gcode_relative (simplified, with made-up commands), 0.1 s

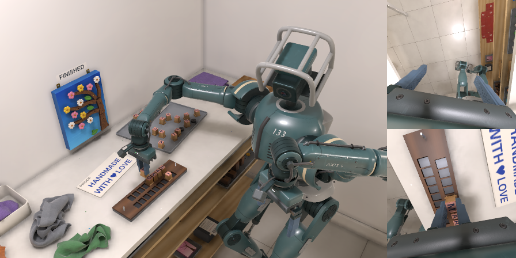R 505 -268 899, 0 0 -100, 41 -91 0, 21. L 369 348 1164, 0 0 -100, 0 -100 0, 110. Base. Camera 866 832 1927, -38 -71 -59, -88 48 -1

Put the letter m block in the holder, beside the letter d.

T1 G91 G1 X0.7 Y2.0 Z-5.2 A-0.3 B-0.2 C0.3 S12.9
